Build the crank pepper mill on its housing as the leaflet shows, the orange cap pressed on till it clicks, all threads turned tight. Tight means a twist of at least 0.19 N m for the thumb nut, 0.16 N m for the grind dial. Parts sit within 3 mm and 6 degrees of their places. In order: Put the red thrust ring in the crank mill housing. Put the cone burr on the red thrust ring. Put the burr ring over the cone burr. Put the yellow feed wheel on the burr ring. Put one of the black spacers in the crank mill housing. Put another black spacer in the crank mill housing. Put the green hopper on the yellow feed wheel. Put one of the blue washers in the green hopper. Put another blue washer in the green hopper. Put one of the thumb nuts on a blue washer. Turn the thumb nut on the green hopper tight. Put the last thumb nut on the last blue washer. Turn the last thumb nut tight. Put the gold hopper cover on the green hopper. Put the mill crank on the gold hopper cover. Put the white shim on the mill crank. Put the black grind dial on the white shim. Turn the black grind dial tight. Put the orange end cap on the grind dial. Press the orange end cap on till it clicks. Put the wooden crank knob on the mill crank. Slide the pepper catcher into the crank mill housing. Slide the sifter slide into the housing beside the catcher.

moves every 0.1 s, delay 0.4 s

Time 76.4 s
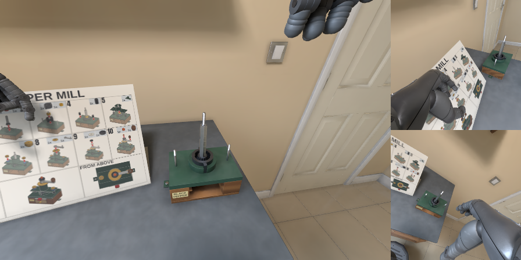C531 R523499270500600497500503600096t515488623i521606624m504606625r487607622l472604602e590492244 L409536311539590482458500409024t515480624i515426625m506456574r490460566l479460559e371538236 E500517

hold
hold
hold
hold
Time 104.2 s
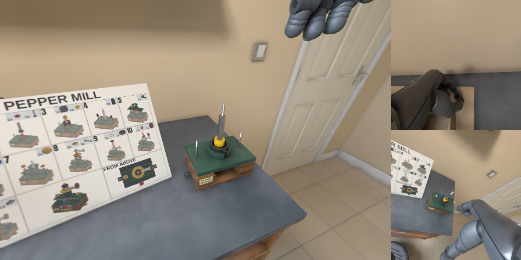C531 R523499271500600497500503600096t515488623i521606624m504606625r487607622l472604602e590492245 L338584352517597520576500435004t515467624i516440626m506456570r490460562l479461556e376541253 E500517

L501479499m500500497r499499497l500500498
hold
hold
Lm500499498r500499499l500499499
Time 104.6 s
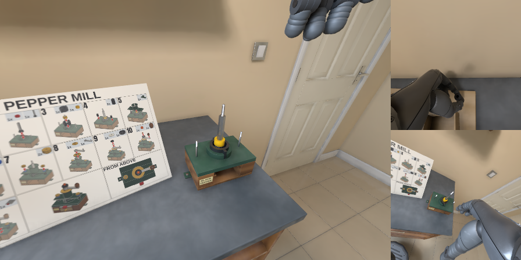C531 R523499271500600497500503600096t515488623i521606624m504606625r487607622l472604602e590492245 L338575352517597520576500435004t515467624i516440626m506456567r491460559l479461553e378538254 E500517

hold
hold
Lm500500499r500499499l500499499 B497494506
B492482517
B486468530
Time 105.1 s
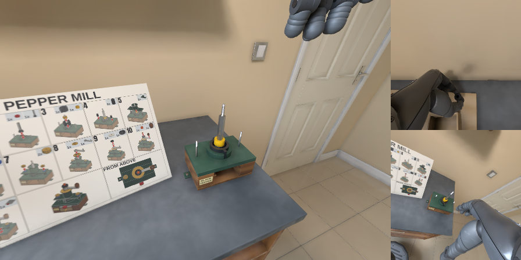C531 R523499271500600497500503600096t515488623i521606624m504606625r487607622l472604602e590492245 L338572353517597520576500435005t515467625i516440626m507455564r490459557l479460552e379537255 E500517

L505493496501500501500 B481456540
B478448548
L502498498 B476442554
B475440556
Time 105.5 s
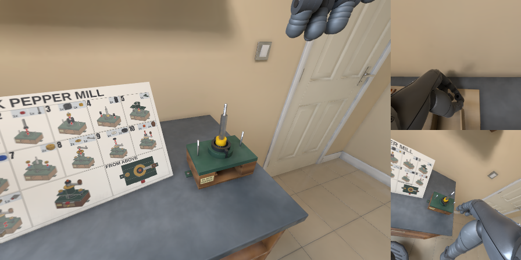C532 R524499270501600497500503600096t515488623i521606624m504606625r487607622l472604602e591492243 L338573352517597519576499435005t515467625i516440626m507455563r490458556l478459551e379537256 E500517

B476441554
B478445551
B481453544
B484464534
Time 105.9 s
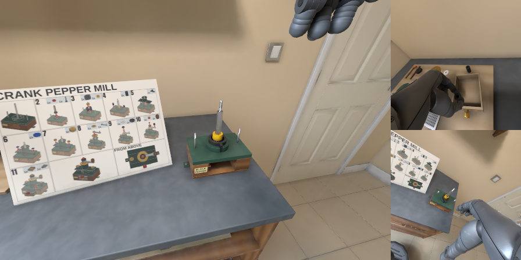C531 R524499271500600497500503600096t515488623i521606624m504606625r487607622l472604602e590492245 L338572353517597520576500435005t515467625i516440626m507455563r490458556l478459551e378537255 E500517

B489475523
B495489511
hold
hold
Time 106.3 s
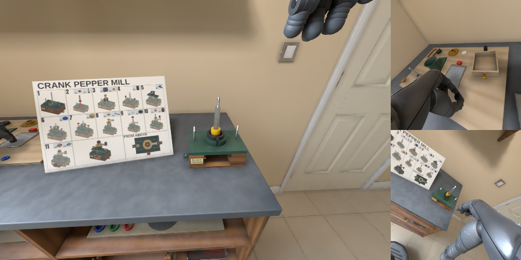C531 R523499271500600497500503600096t515488623i521606624m504606625r487607622l472604602e588492245 L337572353516597520576501435005t515467625i516440626m507455563r490458556l478459551e376537258 E500517

hold
hold
hold
hold
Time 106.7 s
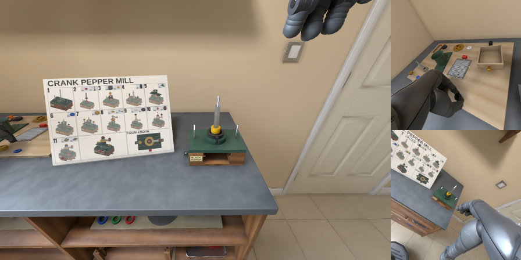C531 R523499271500600497500503600096t515488623i521606624m504606625r487607622l472604602e589492245 L337572353517597520576500435005t515467625i516440626m507455563r490458556l478459551e378537255 E500517

hold
hold
hold
hold
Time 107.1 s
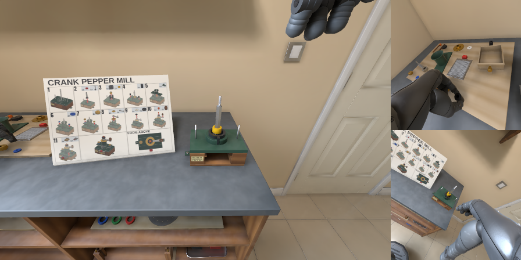C531 R524499270500600497500503600096t515488623i521606624m504606625r487607622l472604602e590492245 L338572353517597520576500435005t515467625i516440626m507455563r490458556l478459551e378537254 E500517

L513500501500497500500
L525502504500493500500
L538505507500489500500t502487496r499499500l500499500
L542506508501487500500
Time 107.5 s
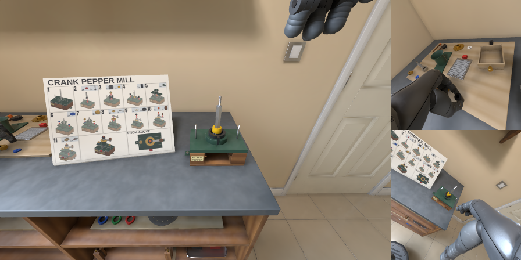C531 R523499271500600497500503600096t515488623i521606624m504606625r487607622l472604602e590492245 L338572353517597520576500435005t515467624i516440626m507455563r490458556l478459551e378537254 E500517

L535511506501490500500
L522514503500493500500
L509511500
hold
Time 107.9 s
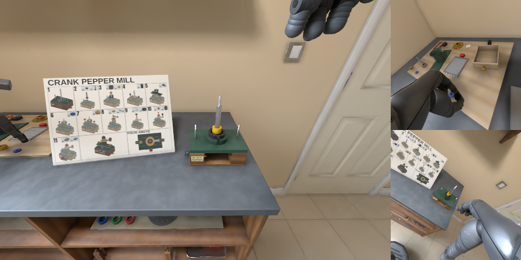C531 R523499271500600497500503600096t515488623i521606624m504606625r487607622l472604602e590492245 L350575355514597522584500445005t516467624i516440626m507455563r490457556l478458551e379534253 E500517

L501499499
hold
hold
hold
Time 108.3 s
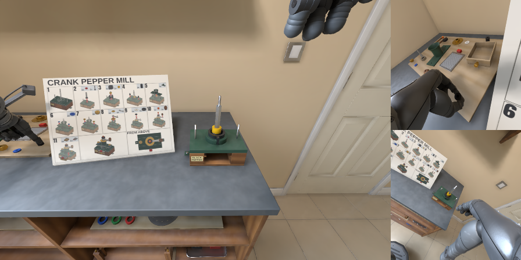C531 R523499271500600497500503600096t515488623i521606624m504606625r487607622l472604602e590492245 L355579356512597523587500451005t516467624i516440626m507455563r489457556l478458551e379533253 E500517

hold
L502497500
hold
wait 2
L500507498502500499500
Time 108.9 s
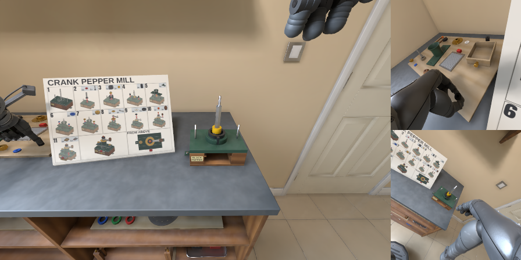C531 R523499271500600497500503600096t515488623i521606624m504606625r487607622l472604602e590492245 L355579356513597523587500450005t516467624i516440626m507455563r489457556l478458551e379533253 E500517

L499515498503500498500
L499518497502500498500
L500512498
L501505499t500488497
L501501499
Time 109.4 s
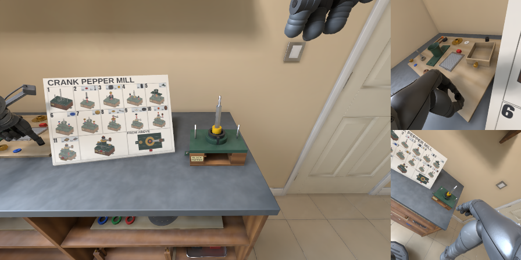C531 R523499271500600497500503600096t515488623i521606624m504606625r487607622l472604602e590492245 L355579357513596524587500450005t516467624i516440626m507455563r489457556l478458551e379533253 E500517

hold
hold
hold
hold
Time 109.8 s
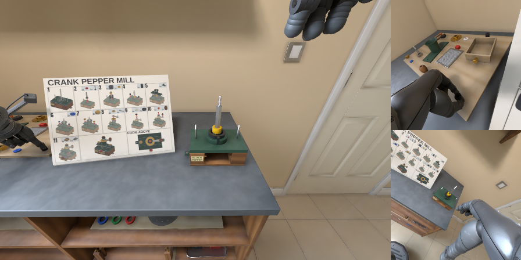C531 R523499271500600497500503600096t515488623i521606624m504606625r487607622l472604602e590492245 L355585356515596525587500450005t516467624i516440626m507455563r489457556l478458551e378536252 E500517

Lt500491497i501509497
Lt500497499i500503499
Lt500501500i500499500
Lt500501500i500499500
Lt500502500i500498500
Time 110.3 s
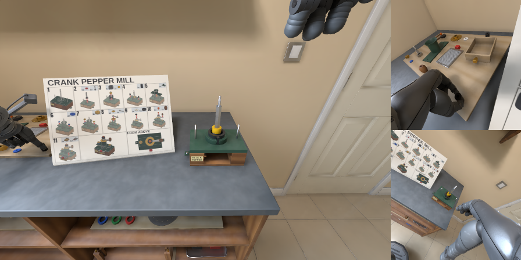C531 R523499271500600497500503600096t515488623i521606624m504606625r487607622l472604602e590492245 L355585356515596525587500450005t516467625i516440626m507455563r489457556l478458551e377536252 E500517

Lt500502500i500498500
Lt500505500i500494500m500500502r500501501l500501501
Lt500506500i500493500m500499504r500500503l500500503
Lt499504500m500500505r500501504l500501504
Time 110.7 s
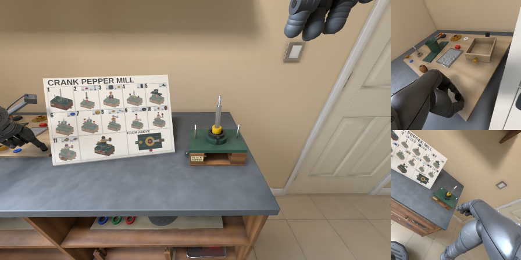C531 R523499271500600497500503600096t515488623i521606624m504606625r487607622l472604602e590492245 L355585356515596525587500450007t516469625i516439626m507455563r489457556l478458551e377536252 E500517

Lm500502508r501503504l501502506
Lm500502506r500502506l501502503
Lm500500503r500501505
L501497499i499501500m500500502l500500502
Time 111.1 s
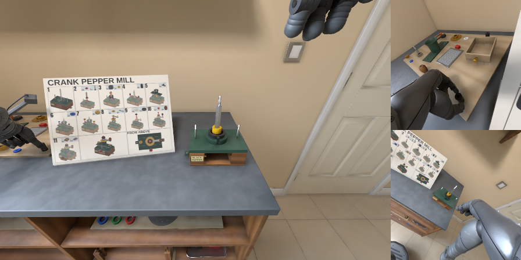C531 R523499271500600497500503600096t515488623i521606624m504606625r487607622l472604602e590492245 L355586356515596525587500450016t516474625i516433626m507455566r490458558l478458553e377536252 E500517

L500492496m500500502r500500502
L498486493
L494484487r500500501l501500501
L492487483
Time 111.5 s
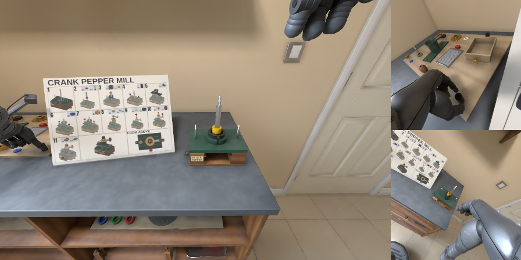C531 R523499271500600497500503600096t515488623i521606624m504606625r487607622l472604602e590492245 L355586356515596525587500450017t515475625i516431626m507456572r490460564l478460557e377536252 E500517

L494493486
Ll500501501
L501498499
hold
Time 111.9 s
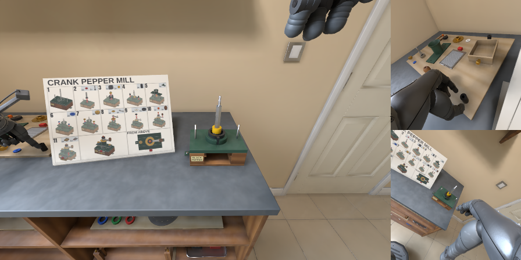C531 R523499270500600497500503600096t515488623i521606624m504606625r487607622l472604602e590492245 L353581353515596525587500450016t515475625i515432626m507457574r490460566l478460559e376535250 E500517

hold
L509492506
L517487512499500501500
L520490515498500502500
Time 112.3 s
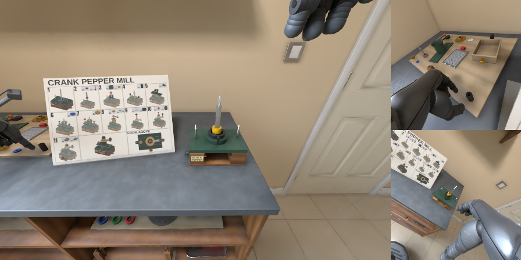C531 R523499271500600497500503600096t515488623i521606624m504606625r487607622l472604602e590492245 L352580351515596525587500450016t515475625i515432626m507457574r490460566l478461560e375535247 E500517

L516498512
L509501506499500501500
hold
hold
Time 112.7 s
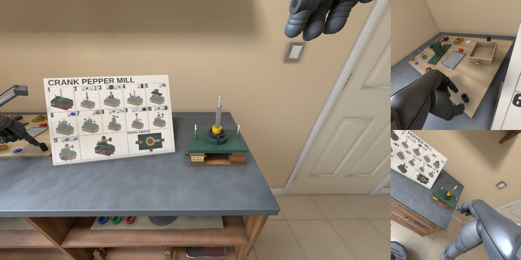C531 R523499271500600497500503600096t515488623i521606624m504606625r487607622l472604602e590492245 L356578354514596524587500450016t515475625i515432626m507457574r490460566l478461560e377534249 E500517

L501498499500500500500
hold
hold
L495506499
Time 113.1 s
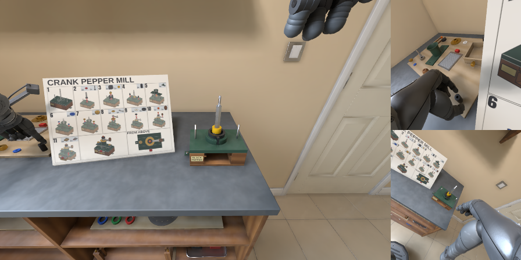C531 R523499270500600497500503600096t515488623i521606624m504606625r487607622l472604602e590492245 L359578356513596523587500450016t515475625i515432626m507457574r490460566l478461560e379532253 E500517

L489513499
L490517499
L496514499
L500508499
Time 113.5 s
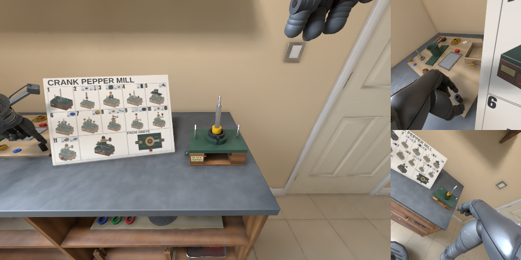C531 R523499271500600497500503600096t515488623i521606624m504606625r487607622l472604602e590492245 L358579357513596523587500450016t515475625i515432626m507457574r490460566l478461560e379532253 E500517

hold
hold
hold
Lt500495500i500505500
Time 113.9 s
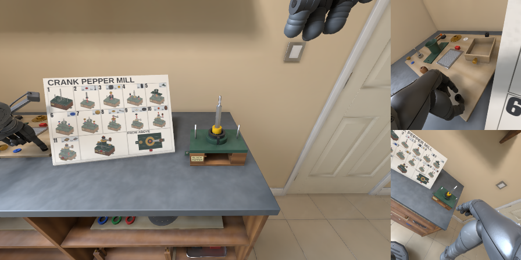C531 R523499271500600497500503600096t515488623i521606624m504606625r487607622l472604602e590492245 L355585357513597523587500450016t515475625i515432626m507457574r490460566l478461560e379535254 E500517

Lt500493500i500507500
Li501507500
Lt500494499i501508499
Lt500494500i501507500
Lt500498499i500503499
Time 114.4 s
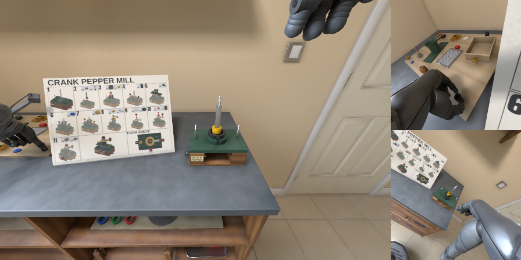C531 R523499271500600497500503600096t515488623i521606624m504606625r487607622l472604602e590492245 L355585357513596523587500450013t515473625i515434626m507457574r490460566l478461560e379535254 E500517

Lt501494498i501506498m500500499r500500499l501500499
Lt501489496i502510496m500500497r500500497l501500497
L501498499t501487496i502512496
L501494499m500500497r500500497
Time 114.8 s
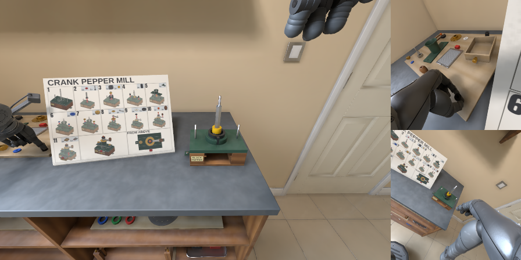C531 R523499271500600497500503600096t515488623i521606624m504606625r487607622l472604602e590492245 L355585357513596523587500450005t515468625i515440627m507456574r490460566l478461560e379535254 E500517

L502488499m500500497r500500497l501499497
L501480499m500500497
L501476499m500500497r500500497
L501484499m500500497r500499497l500500498
